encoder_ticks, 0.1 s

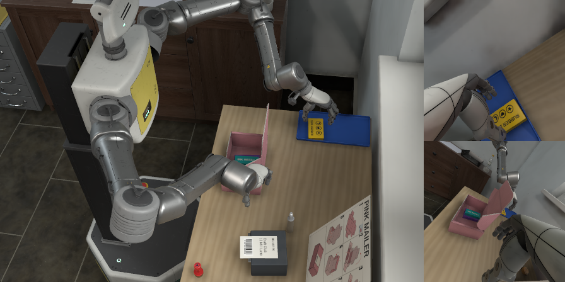R joints 89 84 -103 135 91 -28 -7, 498 -214 914, 0 0 -100, 32 95 0, 80, tips 11 3 134, 25 99 136, 7 99 135, -11 99 132. L joints 73 57 -98 108 34 -57 97, 684 210 809, 0 0 -100, -100 -8 0, 72, tips 11 -7 134, 25 -95 136, 7 -95 135, -12 -96 132. Torso joints 667. Base. Camera 631 -1152 2259, -17 63 -76, 98 18 -6
3065,2999,876,3589,3079,1734,1974,80,11,3,134,25,99,136,7,99,135,-11,99,132,2878,2701,935,3282,2434,1396,3153,72,11,-7,134,25,-95,136,7,-95,135,-12,-96,132,667,0,0,2048

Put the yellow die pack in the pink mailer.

3065,2999,876,3588,3080,1733,1973,80,11,3,134,25,99,135,6,99,135,-11,99,132,2865,2694,935,3273,2420,1400,3158,72,12,-7,134,25,-95,136,7,-95,135,-11,-96,131,667,0,0,2048
